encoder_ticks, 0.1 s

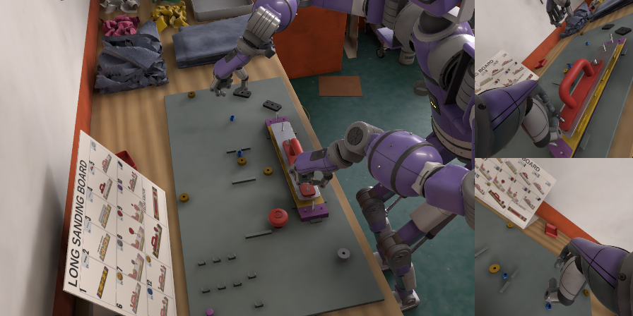R joints 117 51 -83 111 58 -77 62, 567 -171 162, 0 0 -100, 100 0 0, 13, tips 17 27 106, 17 67 108, 6 43 74, -10 40 66. L joints 121 65 -110 138 39 -53 60, 432 137 75, 9 0 -100, -86 50 -8, 5, tips 17 -32 107, 18 -60 108, 6 -44 64, -10 -42 57. Torso joints 392. Base. Camera 695 855 915, -9 -71 -70, -98 19 -7
3378,2633,1105,3308,2712,1177,2750,13,17,27,106,17,67,108,6,43,74,-10,40,66,3430,2791,797,3621,2497,1449,2729,5,17,-32,107,18,-60,108,6,-44,64,-10,-42,57,392,0,0,2048

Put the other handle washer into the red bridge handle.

3377,2632,1105,3307,2712,1178,2750,13,17,27,107,17,66,108,6,44,73,-10,40,66,3408,2790,794,3617,2460,1452,2740,0,18,-36,105,19,-55,106,6,-44,64,-10,-41,58,392,0,0,2048
